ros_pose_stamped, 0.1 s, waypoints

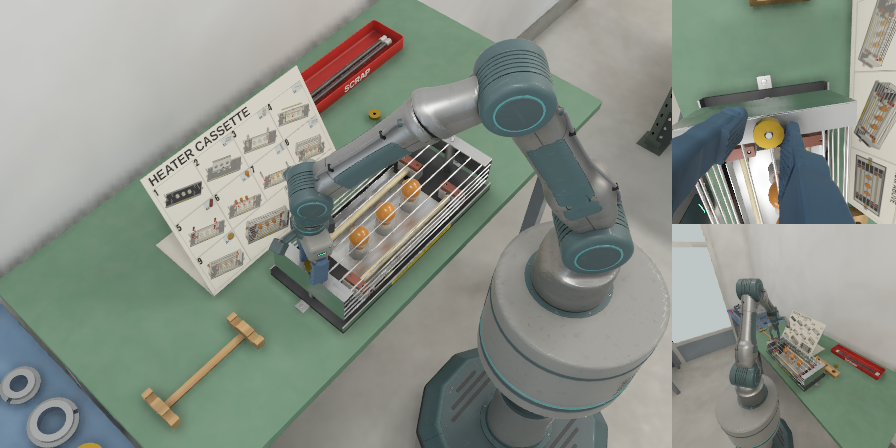R 423 339 127, 11 -4 -99, 91 -39 12, 38. Base. Camera -171 858 1347, 41 -41 -82, -72 -69 -2
pose: {position: {x: 0.4229, y: 0.3387, z: 0.1270}, orientation: {x: 0.833, y: 0.550, z: 0.036, w: 0.049}}
gripper: {position: 0.0381}
base: {forward: 0.0000, left: 0.0000, turn_left: 0.000}

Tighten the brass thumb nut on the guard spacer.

pose: {position: {x: 0.4247, y: 0.3543, z: 0.1290}, orientation: {x: 0.475, y: 0.878, z: 0.056, w: 0.032}}
base: {forward: 0.0003, left: 0.0000, turn_left: 0.000}
